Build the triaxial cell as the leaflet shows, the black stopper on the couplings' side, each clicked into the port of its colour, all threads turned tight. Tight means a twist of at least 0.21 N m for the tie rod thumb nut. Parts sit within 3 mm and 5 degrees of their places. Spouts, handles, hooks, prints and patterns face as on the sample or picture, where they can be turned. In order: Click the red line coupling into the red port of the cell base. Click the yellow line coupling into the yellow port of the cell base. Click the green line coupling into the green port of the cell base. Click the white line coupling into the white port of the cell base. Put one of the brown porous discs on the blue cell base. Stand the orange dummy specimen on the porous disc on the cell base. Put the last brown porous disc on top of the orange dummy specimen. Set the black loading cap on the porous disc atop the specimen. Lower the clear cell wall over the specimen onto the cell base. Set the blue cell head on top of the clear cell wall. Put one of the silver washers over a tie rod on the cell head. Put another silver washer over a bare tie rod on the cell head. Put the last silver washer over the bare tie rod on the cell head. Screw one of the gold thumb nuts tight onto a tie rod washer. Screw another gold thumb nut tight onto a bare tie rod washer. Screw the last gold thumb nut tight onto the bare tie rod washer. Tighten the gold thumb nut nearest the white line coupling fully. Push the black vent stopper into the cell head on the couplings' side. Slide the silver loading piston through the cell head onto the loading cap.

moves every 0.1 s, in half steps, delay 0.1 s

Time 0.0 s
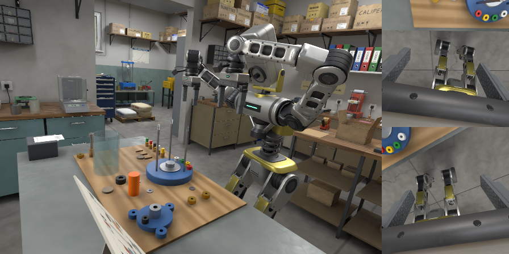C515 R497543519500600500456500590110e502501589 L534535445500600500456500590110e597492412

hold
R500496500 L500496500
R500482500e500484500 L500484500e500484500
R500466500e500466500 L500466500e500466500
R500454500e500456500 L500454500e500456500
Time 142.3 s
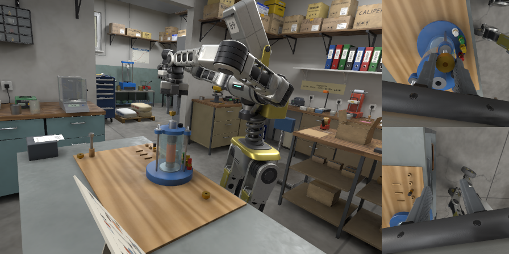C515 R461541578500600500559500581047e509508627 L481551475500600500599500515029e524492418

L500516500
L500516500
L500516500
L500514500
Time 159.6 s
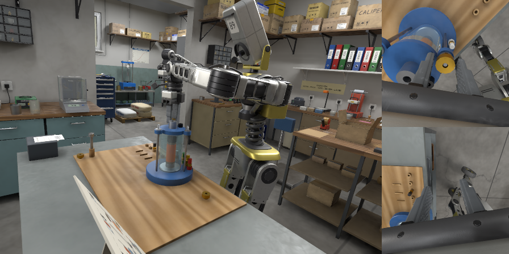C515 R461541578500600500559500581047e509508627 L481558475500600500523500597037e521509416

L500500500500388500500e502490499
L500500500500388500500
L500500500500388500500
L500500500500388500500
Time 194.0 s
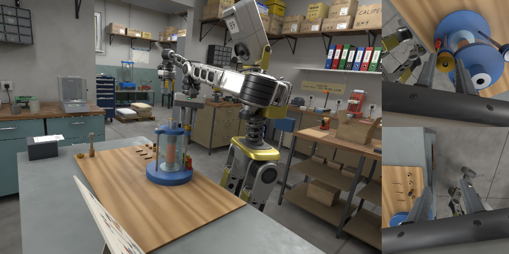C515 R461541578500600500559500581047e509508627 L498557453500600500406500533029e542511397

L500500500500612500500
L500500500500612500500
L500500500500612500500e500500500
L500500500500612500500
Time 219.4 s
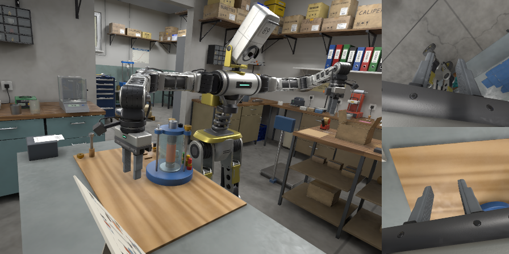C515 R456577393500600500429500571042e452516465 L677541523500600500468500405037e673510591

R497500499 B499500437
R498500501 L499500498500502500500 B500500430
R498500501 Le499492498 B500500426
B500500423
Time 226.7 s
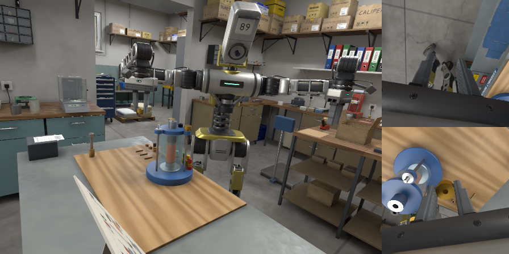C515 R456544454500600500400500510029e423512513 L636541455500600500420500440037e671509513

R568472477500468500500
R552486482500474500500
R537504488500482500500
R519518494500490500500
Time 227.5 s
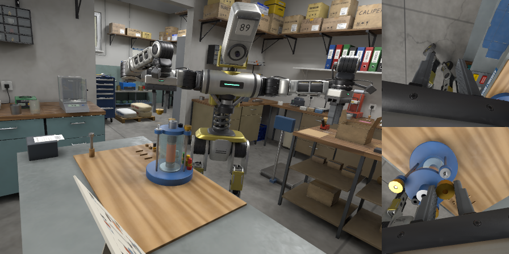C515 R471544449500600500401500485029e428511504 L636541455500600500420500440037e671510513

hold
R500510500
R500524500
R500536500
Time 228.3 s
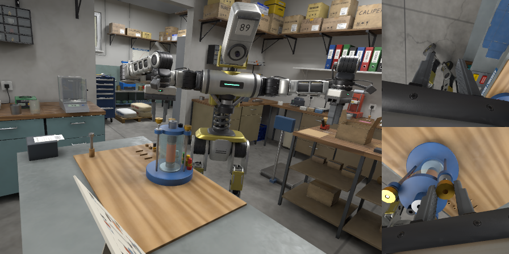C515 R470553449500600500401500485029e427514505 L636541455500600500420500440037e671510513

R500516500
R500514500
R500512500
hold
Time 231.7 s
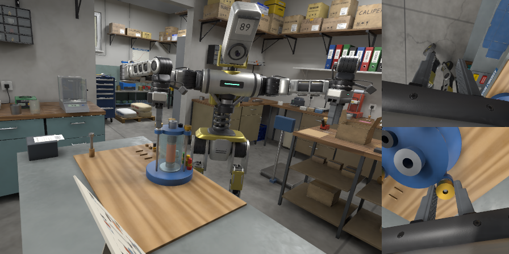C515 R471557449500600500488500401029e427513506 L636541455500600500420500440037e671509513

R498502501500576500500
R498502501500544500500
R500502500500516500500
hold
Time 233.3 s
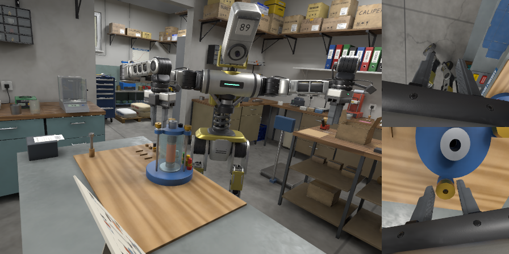C515 R470557449500600500596500471038e427513506 L636541455500600500420500440037e671510513

R500500500500388500500
R500500500500388500500
R500500500500388500500
R500500500500388500500e500498500
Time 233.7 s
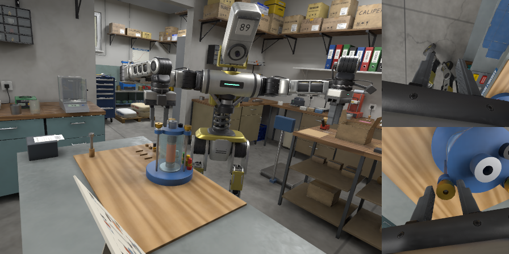C515 R470557449500600500586500551038e427514505 L636541455500600500420500440037e671510513

R500500500500388500500
R500500500499388498500
R500502500499388498500
R500500500498388501500
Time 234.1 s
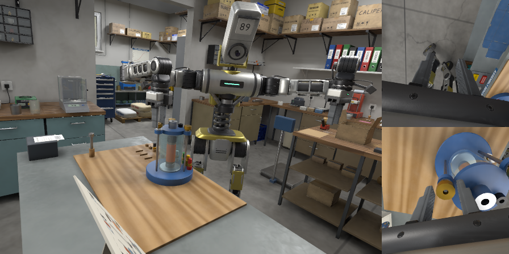C515 R470557449501600500520500598038e427515506 L636541455500600500420500440037e671509513

R500498500498388501500e502496499
R501500502500388500500
R500500500500388500500
R500500500500388500500
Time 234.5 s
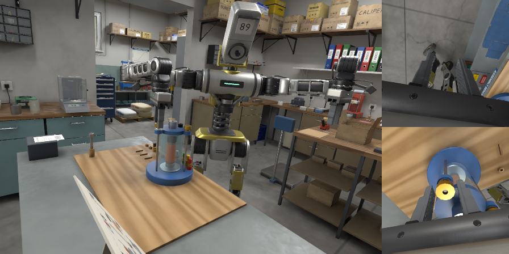C515 R470557449500600500442500581038e427515506 L636541455500600500420500440037e671509513

R500500500500388500500
R500500500500388500500
R500500500500388500500e500496500 Le500502500
R500500500498390501500
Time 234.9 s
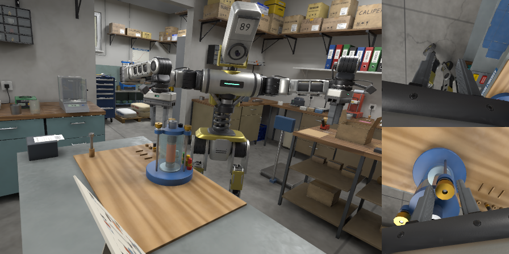C515 R470557449501600500401501512038e427515505 L636541455500600500420500440037e671509513

R500500500498400501500
R500500500500438500500
hold
R500500500500496500500
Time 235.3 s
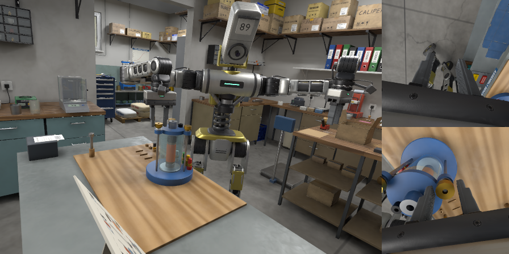C515 R470557449500600500411500455038e427515506 L636541455500600500420500440037e671510513

hold
hold
R500500500500544500482
R500500500500588500500
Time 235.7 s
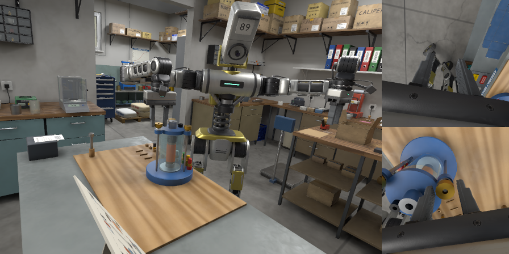C515 R470557449500600500409500458038e427515506 L636541455500600500420500440037e671510513

R500500500500608500500
R500500500502610499500e501492502
R500502500502612499500
R500502500500612500500
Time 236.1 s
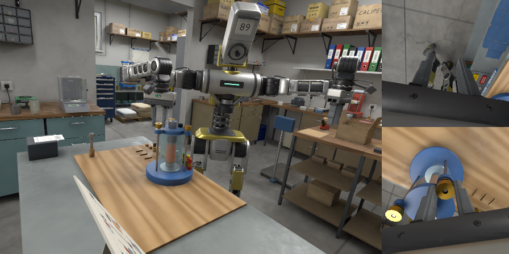C515 R471557449500600500406500534029e427514506 L636541455500600500420500440037e671510513

R500502500500612500500
R500502500502612499500
R500502500502612499500
R500502500500612500500
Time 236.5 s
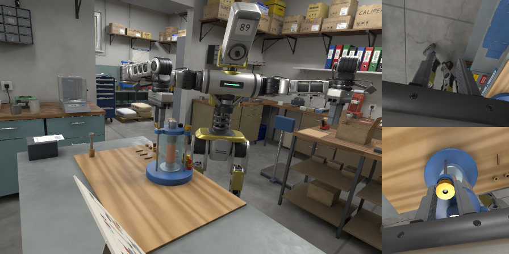C515 R471557449500600500462500593029e427515505 L636541455500600500420500440037e671510513

R500502500500612500500e499492503
R498502501502612499500
R498502501502614499500
R498502501502614499500
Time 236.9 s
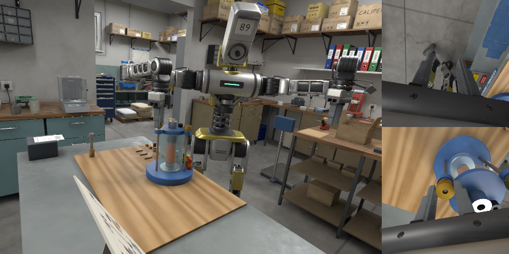C515 R471557449500600500543500590029e427514506 L636541455500600500420500440037e671510513

R500502500502612499500
R500502500502612499500
R500502500502612499500
R500502500502612499500
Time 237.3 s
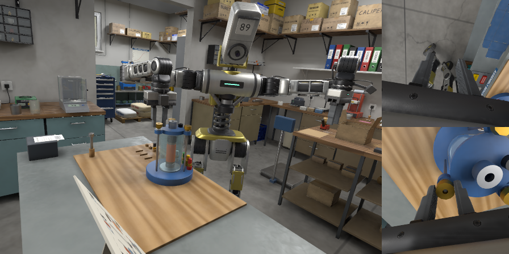C515 R471557449500600500596500529029e427514505 L636541455500600500420500440037e671510513

R500502500502612499500e499492503
R500502500500612500500
R500502500500612500500
R500502500499612498500
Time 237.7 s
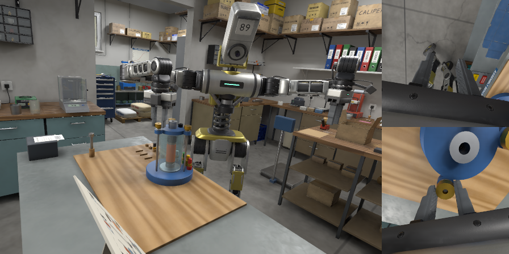C515 R470557449500600500586500449029e427513505 L636541455500600500420500440037e671510513

R500502500499612498500
R500502500500612500500
R500502500500612500500
R500502500499612498500
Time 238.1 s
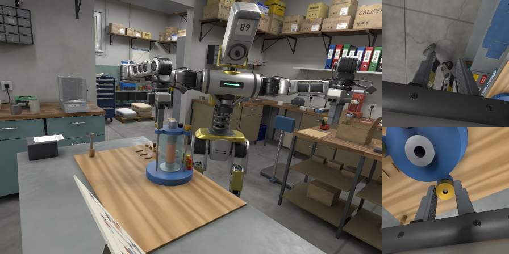C515 R470557449500600500521500402029e427514505 L636541455500600500420500440037e671510513

R500502500500610500500e499492503
R500502500500600500500
R500502500500564500500
hold
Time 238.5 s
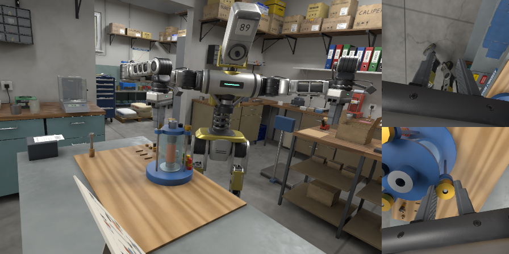C515 R470557449500600500449500414029e427513506 L636541455500600500420500440037e671510513

hold
hold
R500502500500456500510
R500502500500412500508
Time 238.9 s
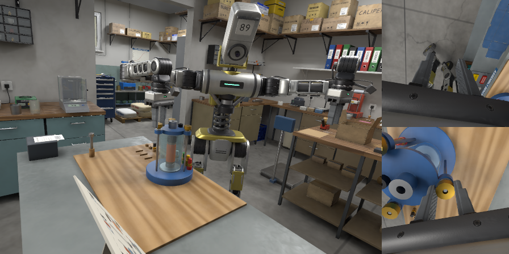C515 R470557449500600500448500415029e427513506 L636541455500600500420500440037e671510513

R500500500500392500500
R500498500500390500500
R500500500500388500500
R499500498500388500500
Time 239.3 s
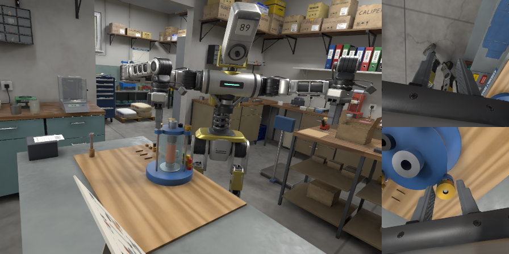C515 R470557449500600500523500403037e427514506 L636541455500600500420500440037e671510513

R499500498499388498500e499494503
R500500500499388498500
R500500500498388501500
R500500500498388501500
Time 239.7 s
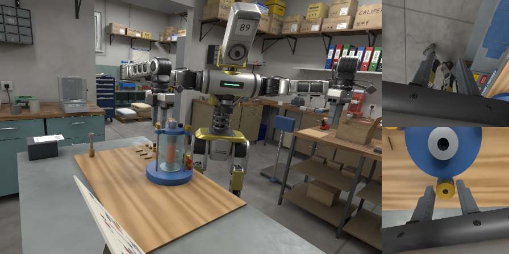C515 R470557449501600500588500452037e427513506 L636541455500600500420500440037e671510513

R500500500500388500500
R500500500500388500500
R500500500500388500500
R500500500500388500500e500498500
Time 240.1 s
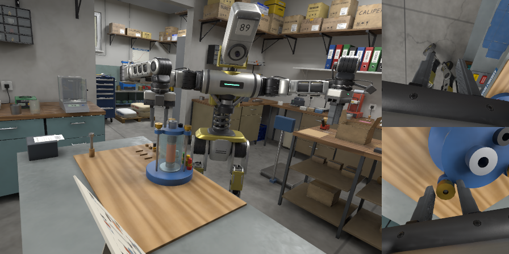C515 R470557449500600500595500532037e427514505 L636541455500600500420500440037e671510513

R500500500500388500500
R500500500499388498500
R500500500499388498500
R500500500500388500500
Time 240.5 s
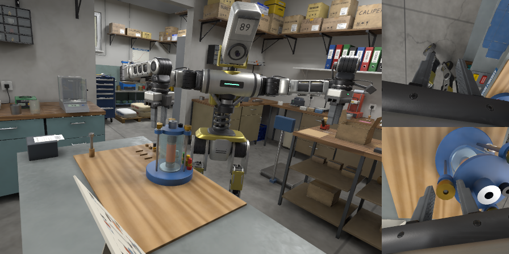C515 R470557449501600500540500591037e427515506 L636541455500600500420500440037e671510513

R500500500498388501500e499496503
R502500499498388501500
R500500500500388500500
R500500500500388500500
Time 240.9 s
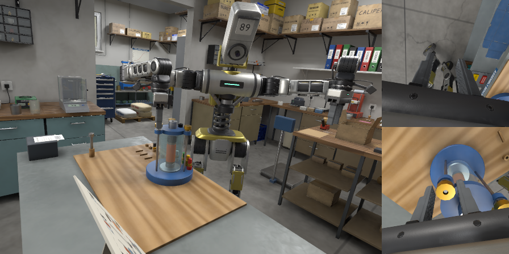C515 R470557449500600500460500592037e427514505 L636541455500600500420500440037e671510513

R500500500500388500500
R500500500500388500500
R500500500500388500500e499496503
R500500500500388500500
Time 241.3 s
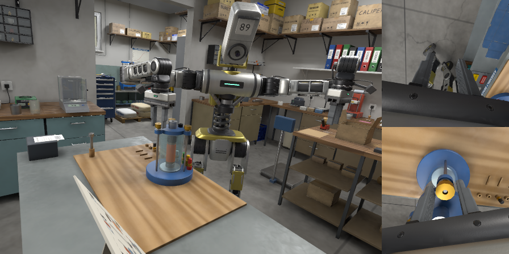C515 R470557449500600500405500532037e427515505 L636541455500600500420500440037e671510513

R500500500500390500500
R500500500500400500500
R500500500500438500500
R500500500500476500500
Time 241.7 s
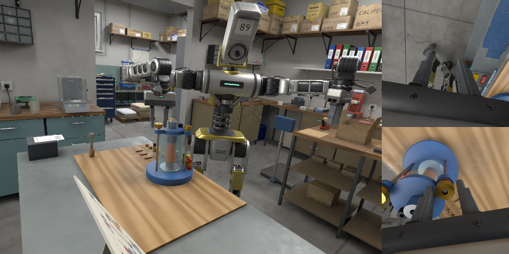C515 R470557449501600500409501459037e427515505 L636541455500600500420500440037e671510513

hold
hold
R500500500500546500483
R500500500500590500500
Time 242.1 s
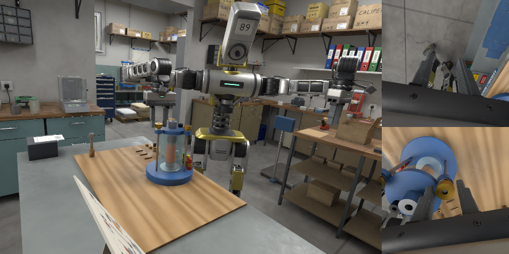C515 R470557449500600500409501458037e427515505 L636541455500600500420500440037e671510513

R500500500500608500500
R500500500500610500500e499494503
R500500500500612500500
R500500500500612500500
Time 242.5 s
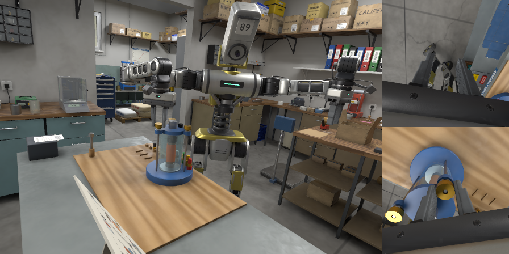C515 R471557449500600500406500535029e427514506 L636541455500600500420500440037e671509513

R500500500502612499500
R500500500502612499500
R500500500500612500500
R500500500500612500500e501492502
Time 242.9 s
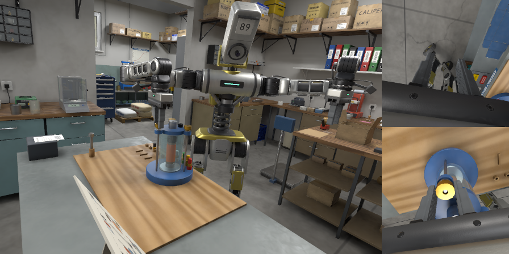C515 R470557449500600500463500593029e427515506 L636541455500600500420500440037e671509513

R500500500502612499500
R500500500502612499500
R500500500502612499500
R500500500502612499500
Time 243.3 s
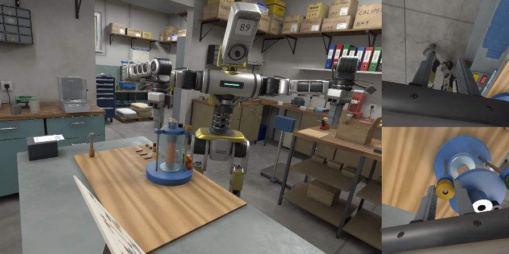C515 R470557449500600500543500590029e427514506 L636541455500600500420500440037e671510513

R500500500502614499500
R500500500502614499500
R500500500502612499500e502492499
R500500500502612499500
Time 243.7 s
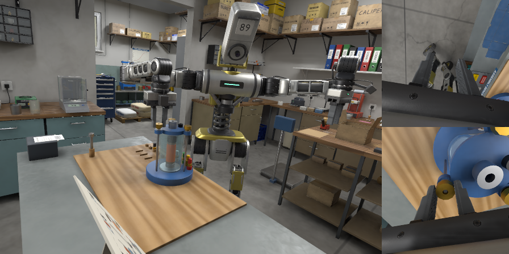C515 R470557449500600499596500529029e427514506 L636541455500600500420500440037e671510513

R500500500502612499500
R500500500501612497500
R500500500501612497500
R500500500501612497500
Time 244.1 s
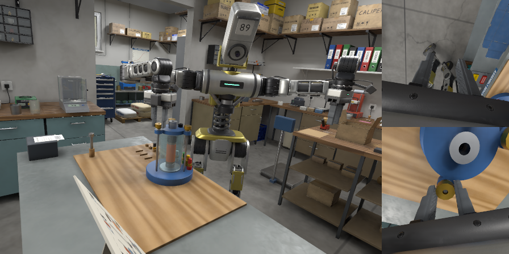C515 R471557449500600500586500449029e427514506 L636541455500600500420500440037e671510513

R500500500500612500500
R500500500500612500500e498496504
R500502500500612500500
R500502500500612500500
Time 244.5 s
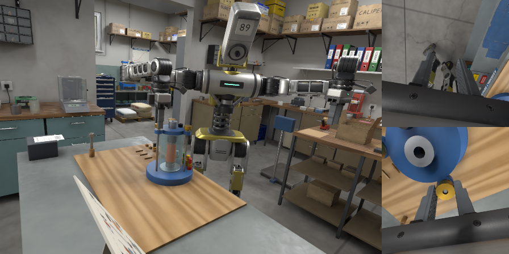C515 R471558449500600500520500402029e427513506 L636541454500600500420500440037e671509513

R500502500500610500500
R500502500500600500500
R500500500500564500500e499492503
hold
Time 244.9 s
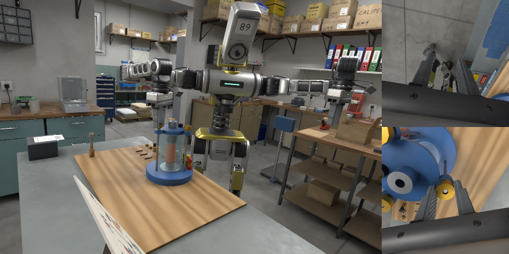C515 R471558449500600500448500414029e427513506 L636541455500600500420500440037e671510513

R500500500500504500500
hold
R500500500500492500510
R500500500500456500508
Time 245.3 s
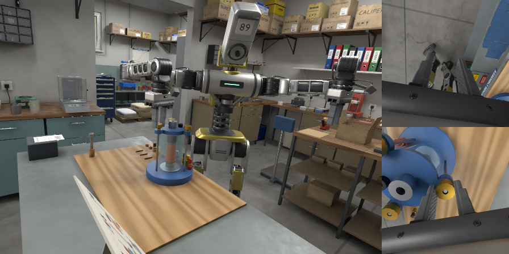C515 R471558449500600500445500417029e427513506 L636541455500600500420500440037e671510513

R500500500500418500500
R500500500500396500500
R500500500500390500500
R500500500500388500500
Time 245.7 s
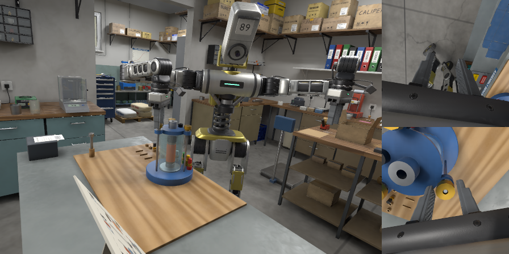C515 R471558449500600500502500400037e427513506 L636541455500600500420500440037e671510513

R500500500500388500500
R500500500500388500500
R500500500500388500500e498498504
R500500500499388498500
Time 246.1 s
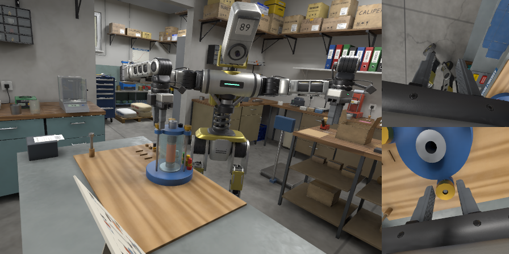C515 R471558449500600500575500434037e427514505 L636541455500600500420500440037e671510513

R500500500499388498500
R500502500498388501500
R500500500498388501500
R500500500500388500500e499496503
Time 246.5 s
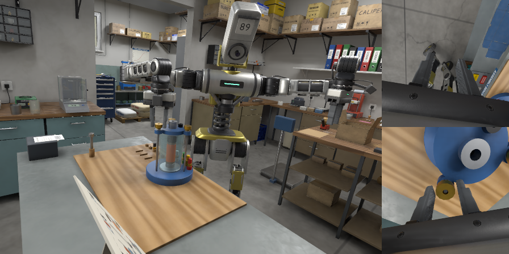C515 R471558449500600500599500511037e427515506 L636541455500600500420500440037e671509513

R500500500500388500500
R500500500500388500500
R500500500500388500500
R500500500500388500500
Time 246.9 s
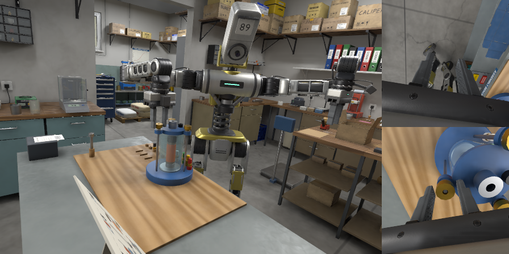C515 R471558449500600500559500581037e427514505 L636541455500600500420500440037e671510513

R500500500500388500500
R500500500500388500500e499496503
R500500500499388498500
R500500500499388498500
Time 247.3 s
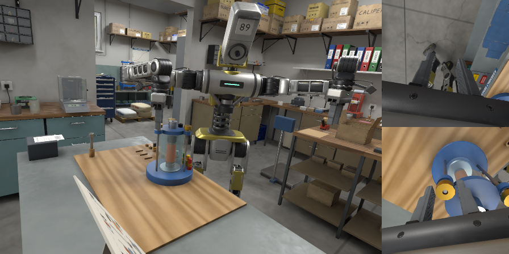C515 R470558449500600500480500598037e427514506 L636541455500600500420500440037e671510513

R500500500498388501500
R500500500498388501500
R500500500500388500500
R500500500500388500500e502494499
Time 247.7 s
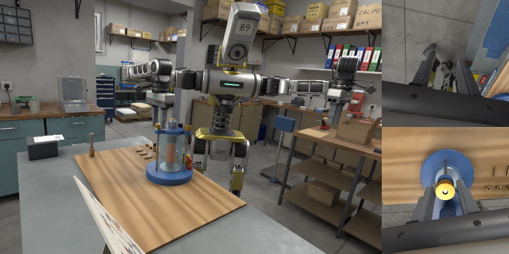C515 R471558449500600500414500551037e427515506 L636541455500600500420500440037e671510513

R500500500500388500500
R500500500500390500500
R498500501500400500500
R500500500498438501500
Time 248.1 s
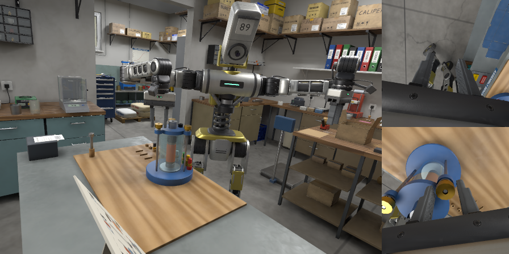C515 R470558449501600500404501473037e427515506 L636541455500600500420500440037e671510513

R500500500498478501500
hold
hold
R500500500502544499482
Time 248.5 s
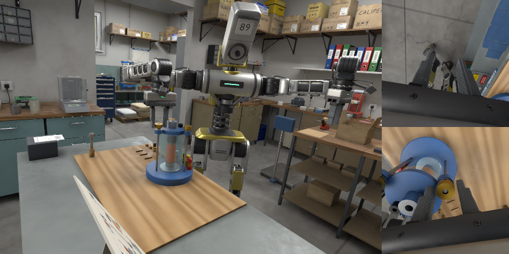C515 R470558449500600500410500456037e427515506 L636541455500600500420500440037e671510513

R500500500502586499500
R500500500500606500500
R499500498500610500500
R499500498500612500500e501492502
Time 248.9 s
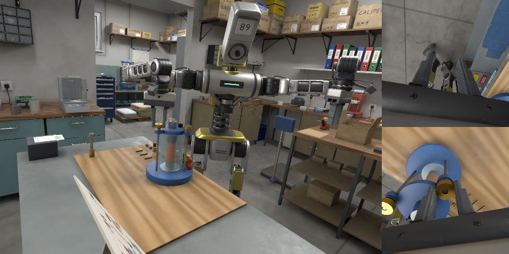C515 R471558449500600500401500515028e427515506 L636541455500600500420500440037e671510513

R499500498500612500500
R499500498500612500500
R499500498502612499500
R499500498502612499500
